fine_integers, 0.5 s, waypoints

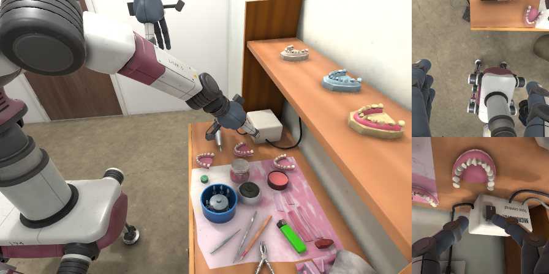R 776 53 66, 61 27 -75, -50 86 -8, 31, tips 0 -25 145, 23 103 129, 0 23 147, -23 103 129. L 504 167 290, 0 0 -100, 0 -100 0, 126, tips 0 76 145, 23 -74 147, 0 -74 147, -23 -74 147. Camera 661 -511 485, -4 79 -61, 100 0 -6
77566,5318,6619,-6614,23269,1367,3118,0,-2550,14464,2303,10262,12912,0,2338,14664,-2303,10262,12912,50398,16699,28956,31415,1,6,12610,0,7571,14488,2303,-7406,14654,0,-7406,14654,-2303,-7406,14654

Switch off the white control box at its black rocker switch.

78605,5441,6385,-6609,23328,1309,3154,0,-2541,14472,2303,10277,12878,0,2418,14643,-2303,10277,12878,50400,16698,28944,31415,4,-3,12610,0,7571,14488,2303,-7406,14654,0,-7406,14654,-2303,-7406,14654
